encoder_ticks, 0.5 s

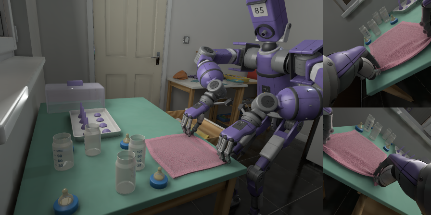R joints 122 0 -118 74 -131 59 -84, 623 84 797, 10 0 -99, 99 1 10, 0, tips 16 46 121, 22 60 125, 4 58 124, -13 55 121. L joints 93 57 -76 94 42 -49 51, 622 279 797, 10 0 -99, -99 0 -10, 0, tips 16 -43 122, 20 -59 125, 4 -59 125, -12 -54 122. Torso joints 355. Base. Camera 1110 678 1142, -46 -83 -30, -88 47 7
3435,2053,709,2894,562,2716,1097,0,16,46,121,22,60,125,4,58,124,-13,55,121,3107,2696,1189,3117,2526,1487,2625,0,16,-43,122,20,-59,125,4,-59,125,-12,-54,122,355,0,0,2048

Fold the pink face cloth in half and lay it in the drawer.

3479,2065,743,2907,641,2738,1034,0,18,65,111,20,42,118,5,51,121,-13,54,121,3157,2702,1206,3129,2608,1417,2570,0,18,-65,111,20,-42,118,4,-51,122,-12,-53,122,355,0,0,2048
